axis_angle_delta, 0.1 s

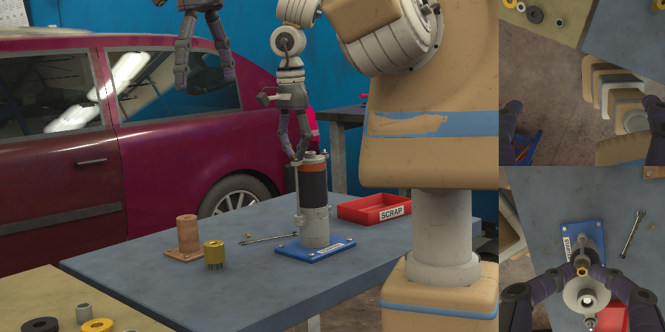R 331 -169 233, 0 0 -100, 83 -55 0, 13, tips 0 -15 145, 0 15 146. L 301 240 426, 0 0 -100, 0 -100 0, 126, tips 0 75 146, 0 -74 147. Base. Camera -158 1050 470, 43 -88 -19, -90 -43 -7

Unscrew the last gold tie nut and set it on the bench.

right position: 0.0 0.0 0.1; rotation: 0.00 0.00 -1.00 21.0; gripper: 1.4; thumb: 0.0 -0.1 0.0; index: 0.0 0.0 0.0
left position: 0.0 0.0 0.0
base: 0.0 0.0 0.0
